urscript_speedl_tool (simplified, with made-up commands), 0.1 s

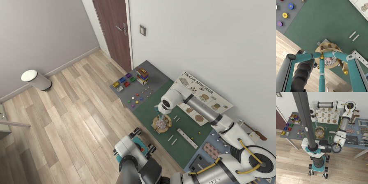R 166 758 188, 1 100 -1, 79 -1 -61, 10, tips 0 -10 199, 9 6 199, -11 6 199. Base. Camera 1772, 0 89 45, 100 0 0

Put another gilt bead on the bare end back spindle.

speedl(in_tool([-0.004, 0.000, 0.020, 0.00, 0.00, 0.00]), a=5)
rq_move(255)
set_thumb([0.000, 0.000, 0.000])
set_index([0.000, 0.000, 0.000])
set_middle([0.000, 0.000, 0.000])
set_base([0.000, 0.000, 0.00])
